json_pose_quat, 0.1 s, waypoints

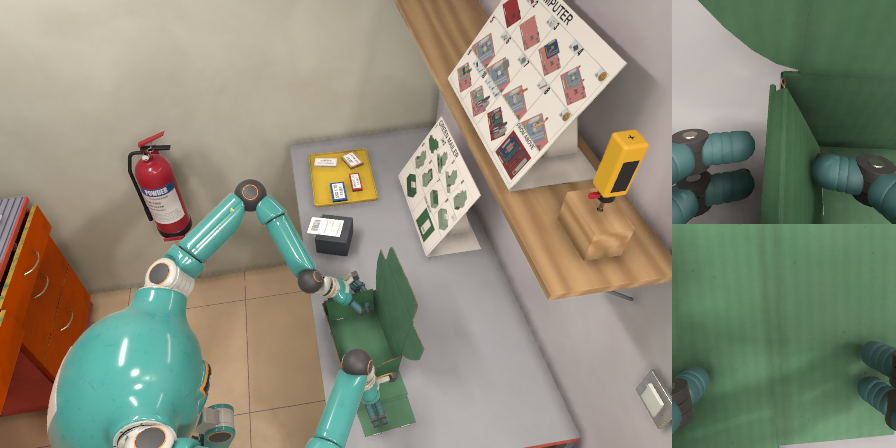R 600 -88 20, 18 0 -98, 13 -99 3, 89, tips 0 -54 145, 12 53 147, -12 52 147. L 636 238 38, 71 10 -70, 13 -99 0, 29, tips 0 23 129, 12 -23 131, -12 -23 130. Base. Camera 489 -701 1404, 5 68 -73, 99 -13 -5
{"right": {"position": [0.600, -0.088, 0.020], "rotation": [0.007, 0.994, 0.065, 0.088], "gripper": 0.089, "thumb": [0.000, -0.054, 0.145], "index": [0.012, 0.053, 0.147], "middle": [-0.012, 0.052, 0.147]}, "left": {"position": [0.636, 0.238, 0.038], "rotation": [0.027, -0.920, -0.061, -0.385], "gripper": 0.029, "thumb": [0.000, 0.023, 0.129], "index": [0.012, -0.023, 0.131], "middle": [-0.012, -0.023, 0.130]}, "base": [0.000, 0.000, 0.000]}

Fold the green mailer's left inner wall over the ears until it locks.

{"right": {"position": [0.600, -0.088, 0.007], "rotation": [-0.001, 0.994, 0.064, 0.085], "gripper": 0.075, "thumb": [0.000, -0.050, 0.146], "middle": [-0.012, 0.039, 0.148]}, "left": {"position": [0.637, 0.239, 0.036], "rotation": [0.027, -0.922, -0.063, -0.380], "gripper": 0.026, "thumb": [0.000, 0.024, 0.129], "index": [0.012, -0.018, 0.131], "middle": [-0.012, -0.018, 0.130]}}
